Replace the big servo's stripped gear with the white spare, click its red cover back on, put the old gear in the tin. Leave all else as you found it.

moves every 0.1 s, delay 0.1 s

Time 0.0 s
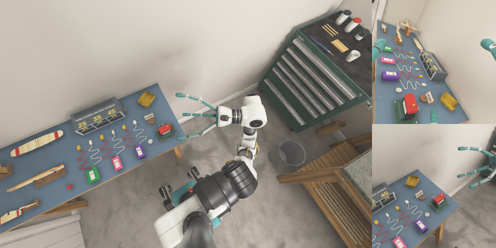C569 R493649316401514507507503600175t500404700i583548700m417548700e584724295

R499499498
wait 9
R497500499502499497500t500506500i495497500m505497500
R495502500503499493500t500512500i490494500m510494500
R491505501505497488500t500512500i490494500m510494500
R487507502507497484500t500511500i491495500m509495500
R484509503509496481500t500511500i490495500m510495500
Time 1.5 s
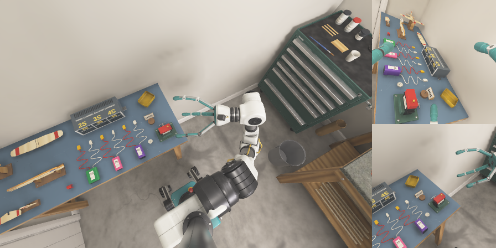C569 R491651316403522505505498600154t500417700i572542700m428542700e587720299

R483510503509496479500t500511500i491495500m509495500
R483510502509495478500t500511500i491495500m509495500
R482510502509495478500t500511500i491494500m509494500
R482510502510495479500t500511500i491494500m509494500
R482511502509496479500t500511500i490494500m510494500
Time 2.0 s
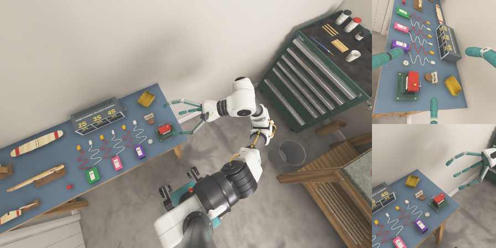C569 R484658317414552504495485599118t500435700i557533700m443533700e598694316

R483511502509496480500t500511500i490495500m510495500e489447533
R483510502509496481500t500511500i490495500m510495500e469464536
R482510501509496481500t500512500i490494500m510494500e453475538
R481510501509496480500t500512493i490494499m510494499
R481511500509496479500t500512482i490494488m510494488e449470531
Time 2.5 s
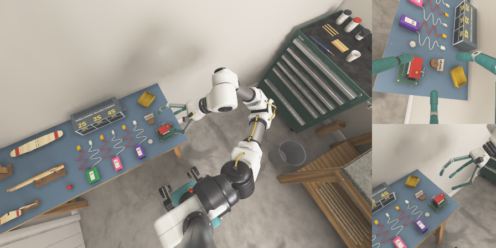C569 R479665319433574507483475595082t500454700i542524700m458524700e590672333

R482512500509495478500t500512471i490494478m510494478e457463525
R484513500510495478500t500507481i490494471m510494471e463459520
R485514500510496478500t500504487i497498487m503498487e466456516
R485515500510496479500t500501498i498499494m502499494e466457512
R486515500509496479500t500509494i491495499m509495499e465457508
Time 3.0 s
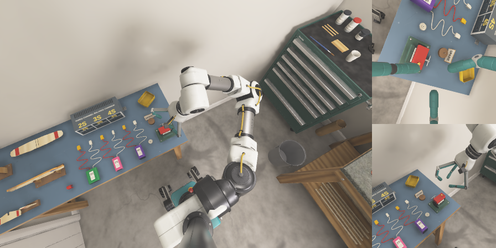C569 R473672320460590515467470590049t500469669i527515672m473515672e569656345

R486521500504496480500t500501499i499499495m501499495e471465505
R486528502497497480500i502501497m498501497e477474503
R487536503491498482500i504503497m496503497e483484501
R490539504487499483500e488491501
R493536503488500486500e491498501
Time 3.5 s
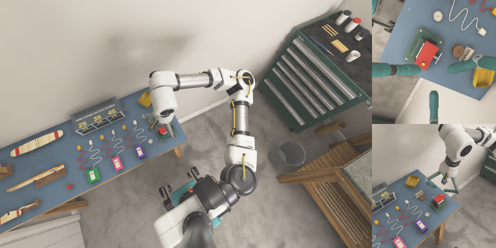C569 R470685322488598512455483588046t500471668i526515668m474515668e555641348

R496529502490500489500
R498518500494500494500
R499509499497500497500
hold
hold
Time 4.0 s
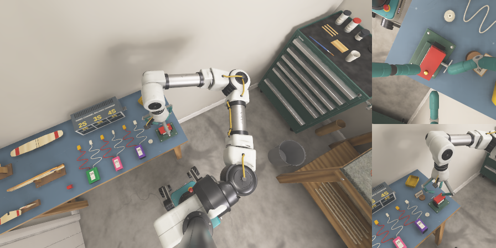C569 R469695322500600500454500589046t500471668i525515667m475515667e551642348

hold
hold
hold
R499498497
hold
hold
R500498498
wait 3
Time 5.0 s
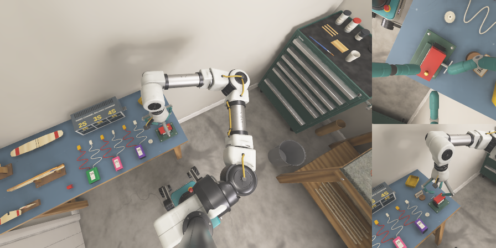C569 R469694322500600500454500589046t500471668i525515667m475515667e550642348

R500508499
R500517500
R501524500
R501525500
R500522499
R500518499
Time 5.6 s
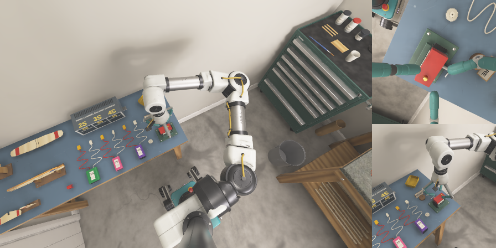C569 R469702322500600500454500589046t500471668i525515667m475515667e552645348

R500515499
R500513499
hold
R500504499
R500500499500501500500
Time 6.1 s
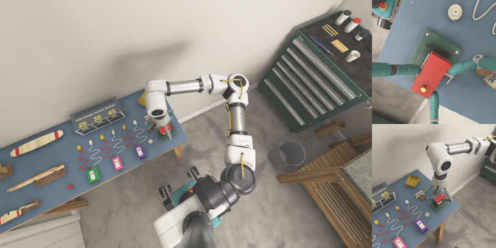C569 R469709322500600500454500589046t500471668i525515667m475515667e552649348

hold
hold
hold
Rt500506499i496497500m504497500
Rt500511499i491494500m509494500
Rt500504498i497498499m503498499
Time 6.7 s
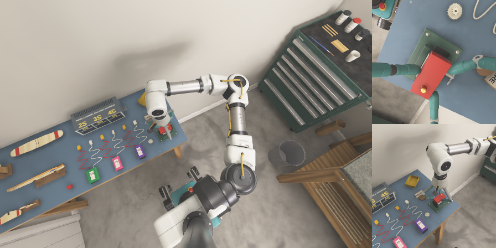C569 R470709322500600500455500589044t500472668i525515667m475515667e553649348

R499499499t500514491i486491491m514491491
Rt500525482i475484481m525484481
Rt500530479i472481478m528481478
R499495499i481481485m519481485
R499491499t500533479i486479489m514479489
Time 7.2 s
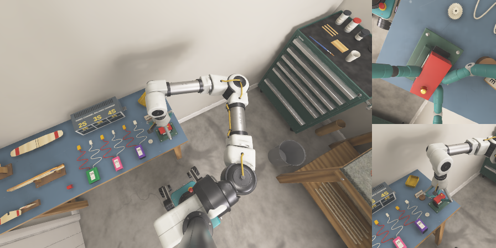C569 R470709322500600500455500589025t500475665i508513661m492513661e553649348

R499487499t500532480i488478490m512478490
R500483498i489478490
R500485498i489477488m511477488
R500485499
R499484499t500532479i490476487m510476487
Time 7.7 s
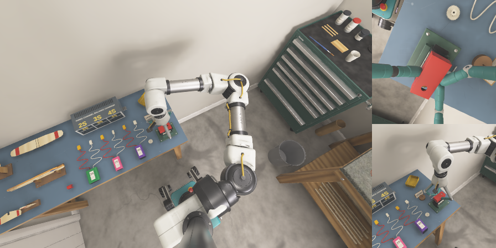C569 R469705322500600500455500589023t500475665i506513663m494513663e552647348

R500483498
R500486498i491476488m509476488
hold
Ri493475488m508475488
R499498498
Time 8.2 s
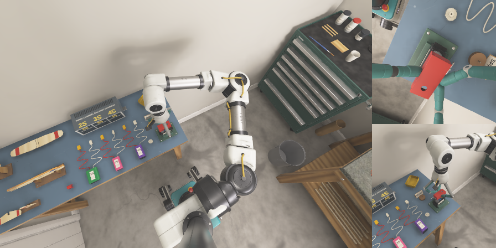C569 R469699322500600500455500589023t500475665i506513663m494513663e552645349

Ri494475489m507475489
Rt500532480i483481483m517481483
R500498500
R499495505502500502500
R498493511505500505500e514495499
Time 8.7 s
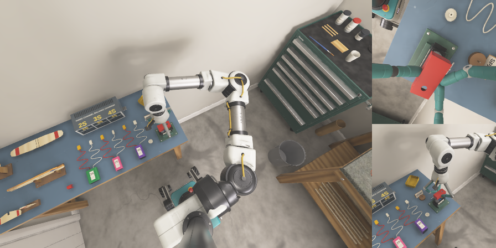C569 R469699322500600500455500589023t500475665i506513662m494513662e551645348

R496495519510500509500e521495498
R495501526513500512500e528500497
R493509533515500513500e529505496
R492516539516500512500
R490523544
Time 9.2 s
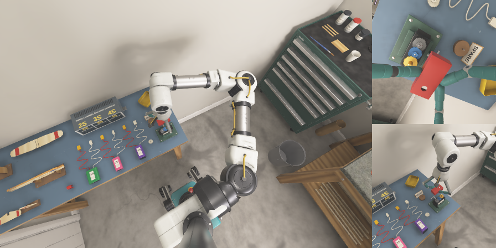C569 R467698332487598514456482588023t500475665i506513662m494513662e559643347

R488528547504500500500
R487531545495500494500
R487532539489501489500
R490532528487501488500
R493531519489500490500
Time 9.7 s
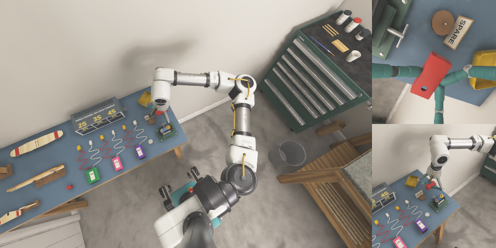C569 R462711352488598517456480588023t500475665i506513662m494513662e558649347

R496525510493500494500
R499517503
R500508500
R500503499
hold
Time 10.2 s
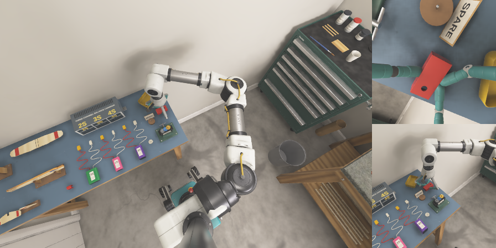C569 R461721356498600506455494589023t500475665i506513662m494513662e552653348

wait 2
Rt500531481i483482484m517482484
Rt500524487i490486490m510486490
Rt500508497i506494500m494495500
Rt500497502i518501505m482502505
Rt500495502i522503506m478503506
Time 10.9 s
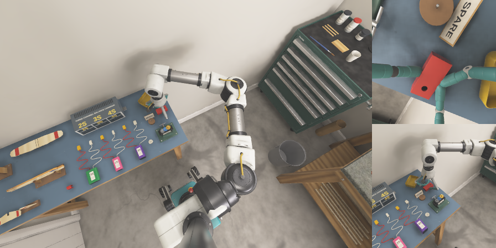C569 R461721356497600506455494589023t500475665i505514662m495514662e552653348

Rt500495502i521502505m479502505
Rm488501502
Rt500500501i501500500m498499500
R500498498t500501500i497499500m503499500
R500495498i496499500m504499500
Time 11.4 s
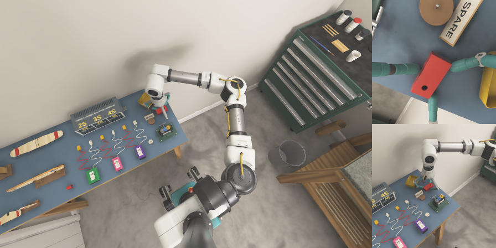C569 R461721356497600506455494589053t500469668i530516668m470516668e552653348

R499492498m503500500
R499487499
R500482498501500500500
R502475495504503503500
R504470490507506506500
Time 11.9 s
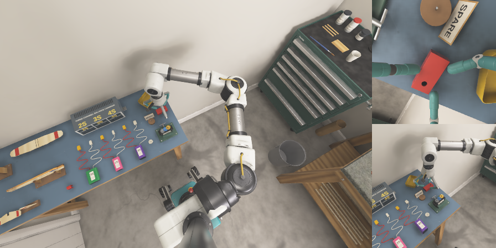C569 R461718356497600506455493589047t500470668i526515668m474515668e552652348

R507468484510509510500
R509470477511510512500
R512473470510513513500
R514476464508515512500
R515478459502516509500
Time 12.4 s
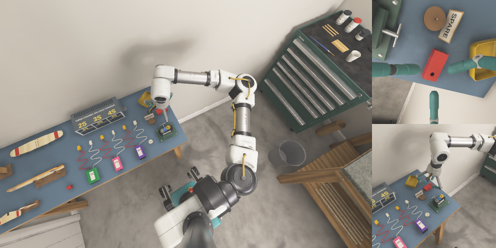C569 R464705350485597521469476592047t500470668i526515668m474515668e561647347

R515482457495517504500e508491498
R514487460489516498500
R512491464485514494500
R510495468484512491500
R509499470484510489500
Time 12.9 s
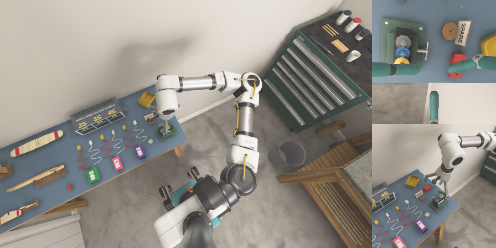C569 R470699334485597518493480598047t500470668i526515668m474515668e563644347

R507505475487509490500
R505510480490507491500
R503509487494504495500
R502505493497502497500
hold
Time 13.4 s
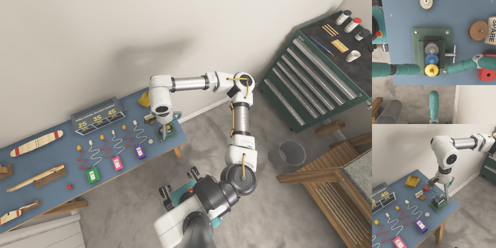C569 R474701323499600501504499600047t500470668i526515668m474515668e557646348

hold
hold
R500505499t500504500i495498500m504498500
R500511499
R500514499t500505500i495497500m504497500
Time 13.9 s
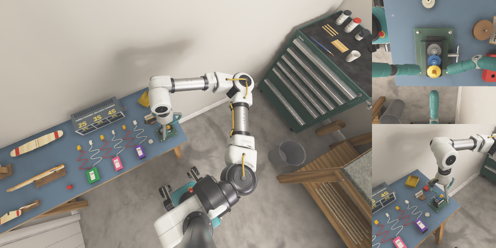C569 R474703322500600500505500600042t500472668i523514668m476514668e557646348

R500513499t500505500i496497500m505497500
R500511499t500503499i497498499m503498499
R500509499t500502500i499499500m502499500
R499505499t500501500
R499502499
